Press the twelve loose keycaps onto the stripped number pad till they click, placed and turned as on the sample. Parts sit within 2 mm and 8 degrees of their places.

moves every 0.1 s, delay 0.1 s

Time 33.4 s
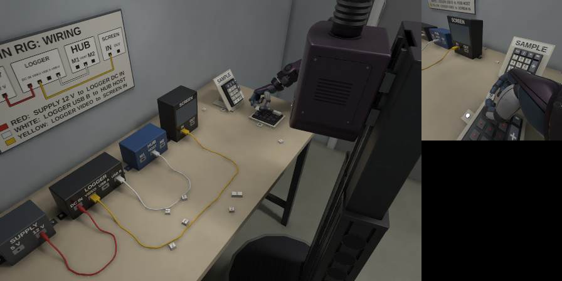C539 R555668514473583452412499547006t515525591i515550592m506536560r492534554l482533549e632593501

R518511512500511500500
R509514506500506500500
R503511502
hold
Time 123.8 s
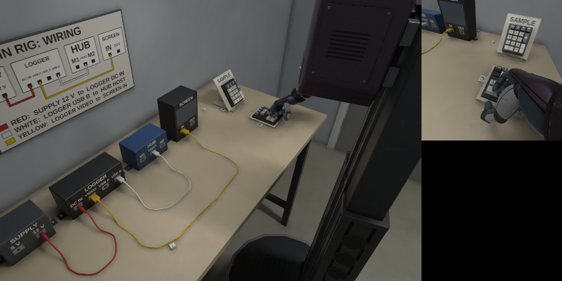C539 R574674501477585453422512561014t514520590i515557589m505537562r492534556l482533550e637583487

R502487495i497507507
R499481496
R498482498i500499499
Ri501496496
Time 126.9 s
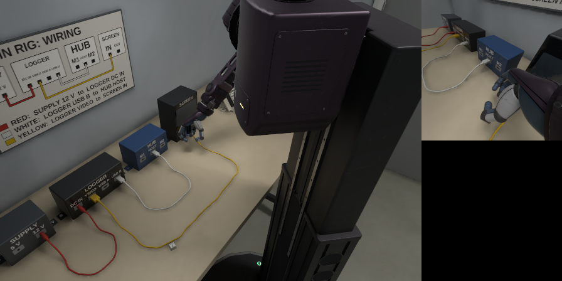C539 R487668456506584447402515513016t514520590i514559592m505537562r492534556l482533550e548575480

R499500497500499500500
R497500487500493500500
R495500475500485501500
R493500462500476502500
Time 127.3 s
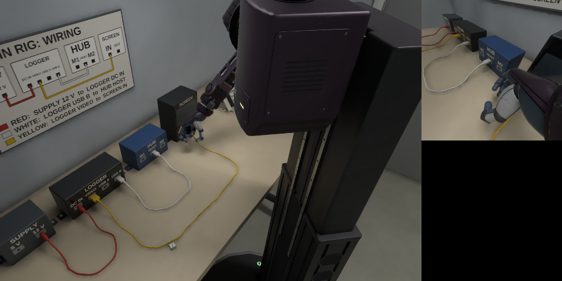C539 R487668453508584447401515507016t514520590i514559592m505537562r492534556l482533550e545576481

R491500453500470502500
R490500449500468502500
R490499448500467502500
R491499448499467501500
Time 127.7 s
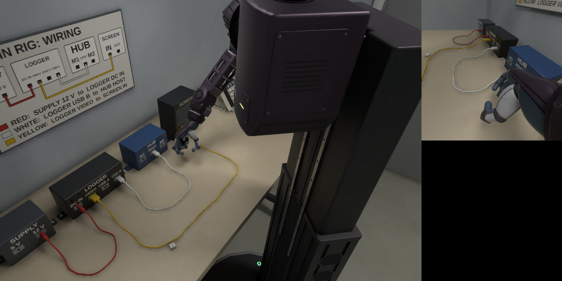C539 R485668438523585452404512475016t514520590i514559592m505537562r492534556l482533550e534577482

R491499448499467501500e458516492
R491500448499467501500
R491500447499467502500
R491500446498467502500
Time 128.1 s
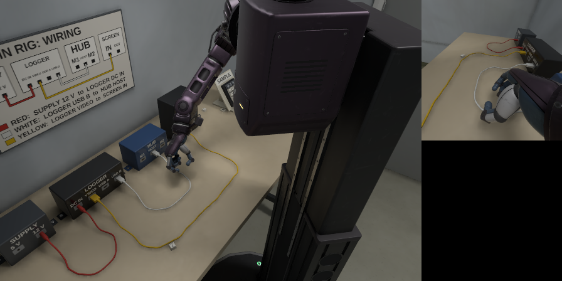C539 R482668419540585465423509436016t514520590i514559592m505537562r492534556l482533550e518583480

R491500447498467501500
R491500447498467501500
R491500446499467501500
R492500447499468501500
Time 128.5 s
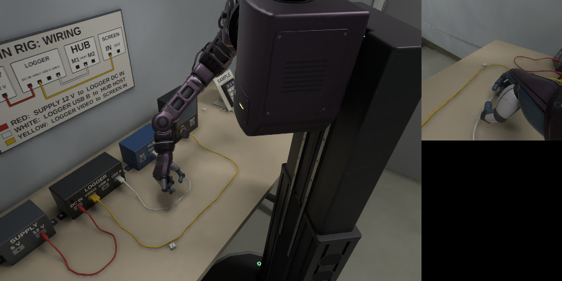C539 R479668397550585485464506407016t514520590i514559592m505537562r492534556l482533550e503600463

R492500447498468500500
R493500447498467500500
R493499446498467500500e452506437
R493499446498467500500e448495433
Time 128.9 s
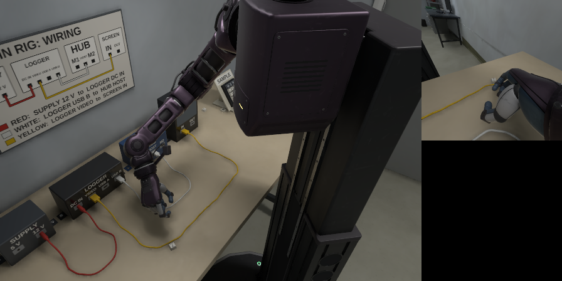C539 R476669380552585503501503400016t514520590i514559592m505537562r492534556l482533550e491606447

R493501449498468500500e451487429
R496505458498473500500e466488433
R500509469499479500500e481491443
R504511484500488500500e493496465
